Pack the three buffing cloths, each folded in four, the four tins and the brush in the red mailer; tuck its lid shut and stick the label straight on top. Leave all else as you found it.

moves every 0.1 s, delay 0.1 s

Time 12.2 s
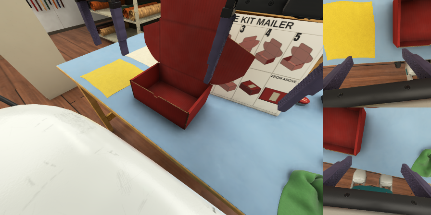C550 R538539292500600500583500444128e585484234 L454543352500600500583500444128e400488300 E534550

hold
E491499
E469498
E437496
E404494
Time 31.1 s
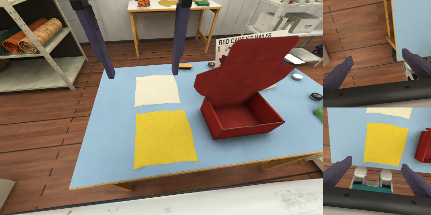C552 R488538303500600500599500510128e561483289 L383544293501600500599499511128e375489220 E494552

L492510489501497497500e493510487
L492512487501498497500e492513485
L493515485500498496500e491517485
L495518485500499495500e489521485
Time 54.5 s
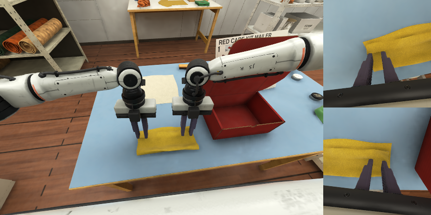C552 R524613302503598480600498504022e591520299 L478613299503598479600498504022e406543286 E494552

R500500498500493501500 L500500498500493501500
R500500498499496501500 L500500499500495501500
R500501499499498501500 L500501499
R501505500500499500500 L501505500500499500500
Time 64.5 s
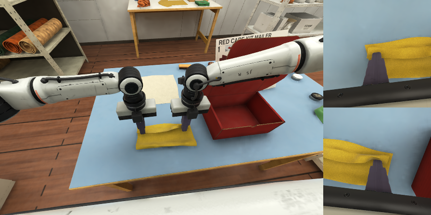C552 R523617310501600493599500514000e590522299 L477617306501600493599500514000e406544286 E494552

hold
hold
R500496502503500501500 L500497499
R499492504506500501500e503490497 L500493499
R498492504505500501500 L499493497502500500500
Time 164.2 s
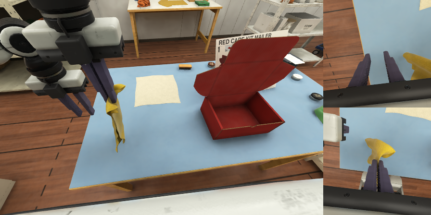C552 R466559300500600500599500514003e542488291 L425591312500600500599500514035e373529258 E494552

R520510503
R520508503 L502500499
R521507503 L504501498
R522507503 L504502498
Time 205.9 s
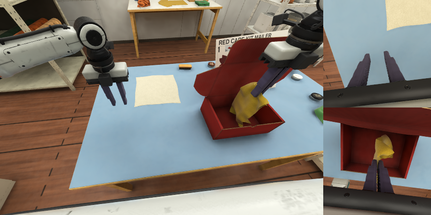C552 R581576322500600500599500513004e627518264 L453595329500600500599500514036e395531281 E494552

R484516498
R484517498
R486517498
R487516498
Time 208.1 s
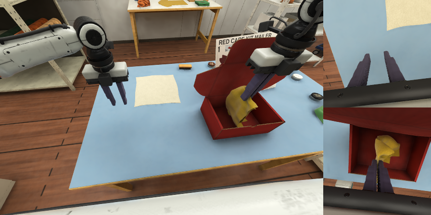C552 R576575321500600500599500514004e626516265 L453594329500600500599500514036e395531281 E494552

R514476502
R514479501
R513480501
R513481501501501499500
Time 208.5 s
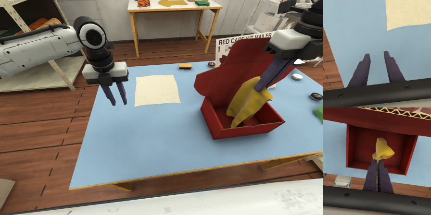C552 R582565322500600500599500514004e626515263 L453594329500600500599500514036e395531281 E494552

R514481502501502499500e501494495
R515481502501502499500
R514481501501502499500
R514481501502503499500
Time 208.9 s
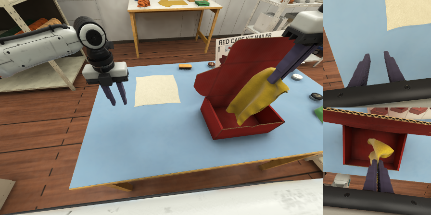C552 R588557322501600502599499511004e627513261 L453595329500600500599500514036e395531281 E494552

R515482502502503499500
R516482502502503499500
R517483502502503498500
R517484502502503498500
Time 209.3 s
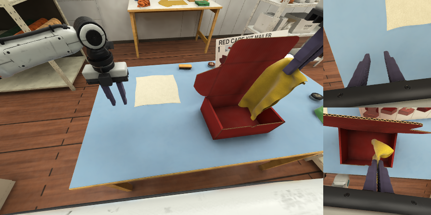C552 R595549323502600505600498506004e627512260 L453595329500600500599500514036e395531281 E494552

R517483503502503498500
R518483503503504498500
R519483502503504498500
R520484502503504498500e500494495
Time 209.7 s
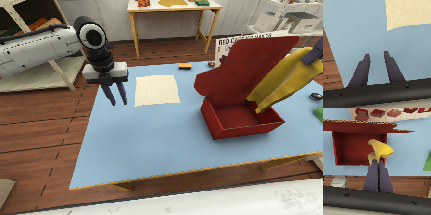C552 R603542324504600509600496501004e627511259 L453595329500600500599500514036e395531281 E494552

R521488503502504498500e500493494
R521492504502503498500e501496495
R523497504e502500495
R525502503
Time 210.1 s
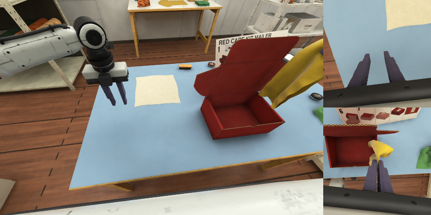C552 R613538326507599511600494497004e628510257 L453595329500600500599500514036e395531281 E494552

R525506503
R522509503
R513515502
R504520501
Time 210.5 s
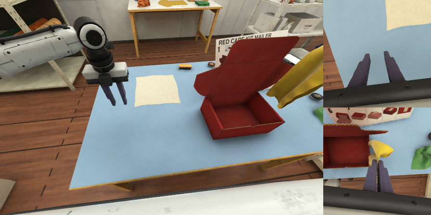C552 R622542327507599511600494497004e629513255 L453595329500600500599500514036e395531281 E494552

R500522502
R499520502
R500512501
R500504500
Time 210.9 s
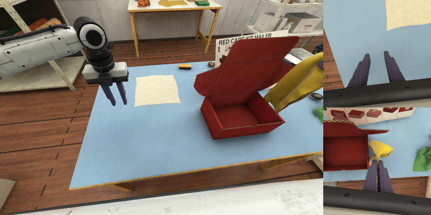C552 R622550327507599511600493497004e631516254 L453595329500600500599500514036e395531281 E494552

hold
hold
hold
hold
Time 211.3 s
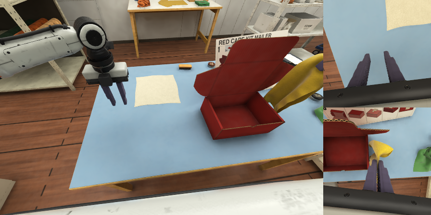C552 R622550327507599511600493497004e631517254 L453595329500600500599500514036e395531281 E494552

hold
hold
hold
hold
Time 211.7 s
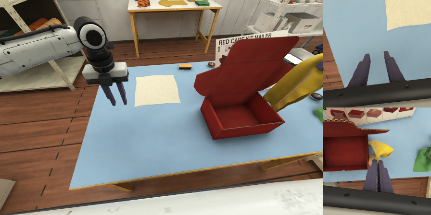C552 R622550327507599511600493497004e631517254 L453595329500600500599500514036e395531281 E494552

hold
hold
hold
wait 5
R499506500
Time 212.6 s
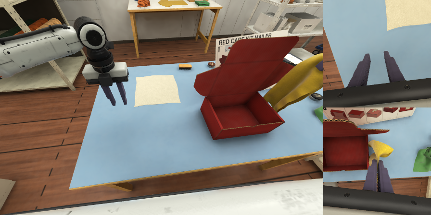C552 R622550327507599511600493497004e631517254 L453595329500600500599500514036e395531281 E494552

R497513499
R495517499500501500500
R494517499
R491515499500500500500
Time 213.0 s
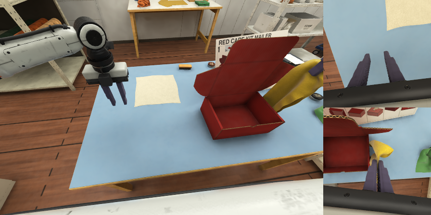C552 R620557327507599511600493496004e632519252 L453595329500600500599500514036e395531281 E494552

R489513499499499501500
R487510499499498501500
R484509498498498501500
R482508498498497501500
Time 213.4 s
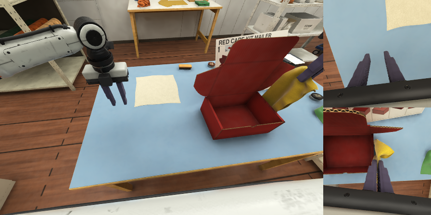C552 R614562326506599510600494498004e632520253 L453595329500600500599500514036e395531281 E494552

R482508498498497501500
R482508498498498501500
R482508498497498501500
R483508498498498501500e497494505
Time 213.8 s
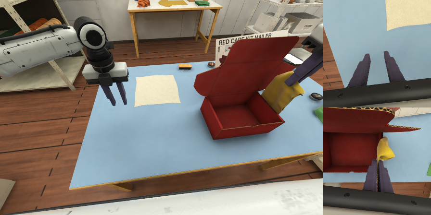C552 R606565326505600506600495502004e631519255 L453595329500600500599500514036e395531281 E494552

R484509498498498501500
R485509498499498501500
R485509498498498502500
R484509498498498502500
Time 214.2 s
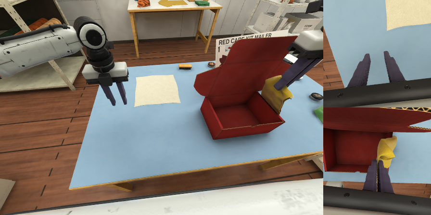C552 R599569325503600504600497506004e630518257 L453594329500600500599500514036e395531281 E494552

R484509498
R485509498499499501500
R485509498498498502500
R484509498
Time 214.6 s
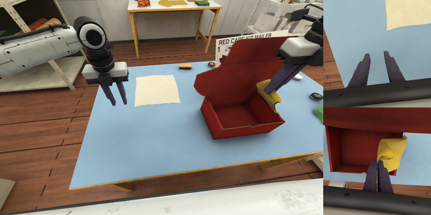C552 R592573324501600501600499508004e629518259 L453594329500600500599500514036e395531281 E494552

R484509498499499501500
R485509498499499501500
R485509498500498501500
R484509498
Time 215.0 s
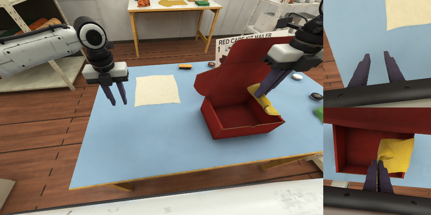C552 R585578323500600500599500510004e628517261 L453595329500600500599500514036e395531281 E494552

R483509498500499501500
R482510497
R481510497500499500500e495494507
R480510497500499500500
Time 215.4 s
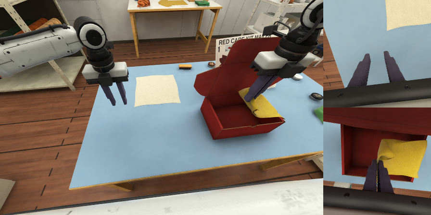C552 R578582322500600500599500511004e626516264 L453594329500600500599500514036e395531281 E494552

R479510497500499500500
R479511497
R480510498500499501500
R481510498
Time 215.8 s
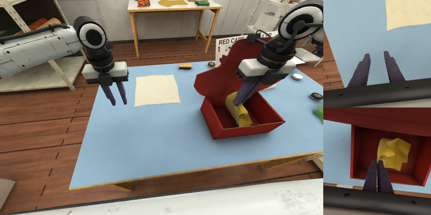C552 R569586320500600500599500513004e623515269 L453594329500600500599500514036e395531281 E494552

R483509498500499500500
R486507498500499500500
R488506498
R491504499
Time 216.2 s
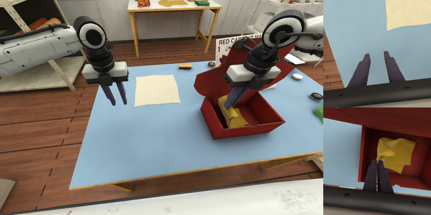C552 R562590320500600500599500513004e620514273 L453594329500600500599500514036e395531281 E494552

R495503500
R498501500
hold
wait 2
R502494500 L498500500
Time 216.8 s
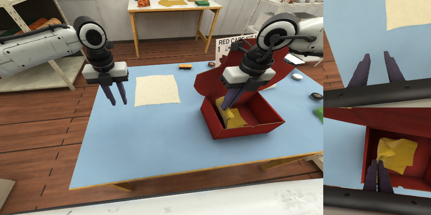C552 R561590319500600500599500514004e620514274 L453594329500600500599500514036e395531281 E494552

R504486500 L496500500
R506476500 L493499499
R507468499e502489492 L491498498
R508463499 L489498498
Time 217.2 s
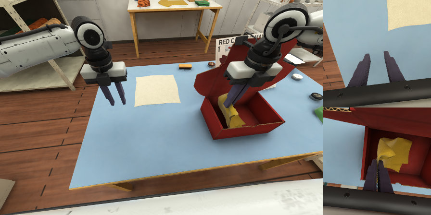C552 R563583319500600500599500514004e621512271 L451594328500600500599500514036e393531279 E494552

R507462499 L488498498
R504464499 L487498498
R502465498e498494500 L486497498e491496492
R499464498e495486499 L484497498e490495492
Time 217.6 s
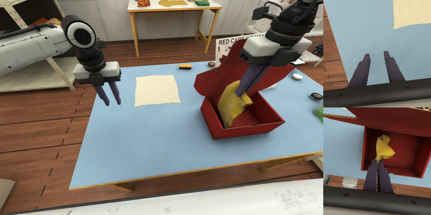C552 R565566319499600500599500513004e621508269 L445593327500600500599500514036e389530276 E494552

R497463497e492481499 L482497498
R494462496e491482501 L480498497
R493463496e491484502 L479497497
R492468496e491485502 L479497498
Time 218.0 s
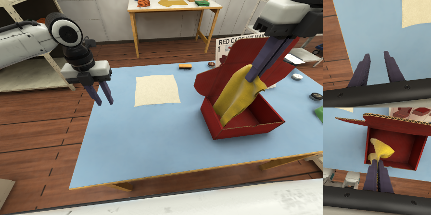C552 R563550317500600500599500514004e617501269 L437592326500600500599500514036e384529272 E494552

R491474496e491487502 L480497497
R490483496 L481497497
R489490497 L483498498
R486495497 L484498498
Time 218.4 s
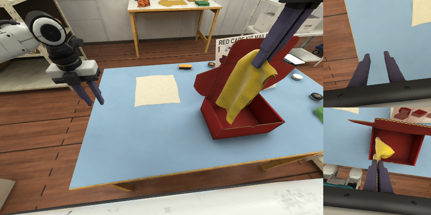C552 R559540316500600500599500514004e614496270 L429591325500600500599500514036e380529267 E494552

R482498497500500501500 L484498498
R478500496500499502500 L484498498
R474500495 L485498498
R470499495499500502500e486490507 L485499498
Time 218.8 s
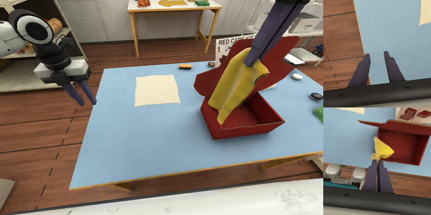C552 R551539314499600500599501514004e610493273 L422590324500600500599500514036e377529264 E494552

R468499495499500503500e485489507 L485499498
R466499495500500504500e485491508 L486498498
R464499494500500504500e483492509 L487498498
R463499494500500503500e481492509 L487499498
